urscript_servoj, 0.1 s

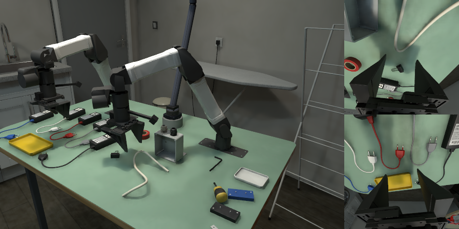R joints 1 23 77 79 90 -1, 396 -296 121, 2 -1 -100, -3 100 -1, 75. L joints 40 29 77 74 89 -47, 359 83 77, -2 -1 -100, 100 4 -2, 75. Camera 958 691 540, -75 -54 -38, -59 81 0
servoj([0.0169, 0.3997, 1.3402, 1.3792, 1.5781, -0.0123]) # right
rq_move(0) # right
servoj([0.7053, 0.5147, 1.3488, 1.2919, 1.5490, -0.8228]) # left
rq_move(1) # left

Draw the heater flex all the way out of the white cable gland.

servoj([0.6648, 0.4231, 1.3491, 1.3170, 1.4747, -0.8589]) # left
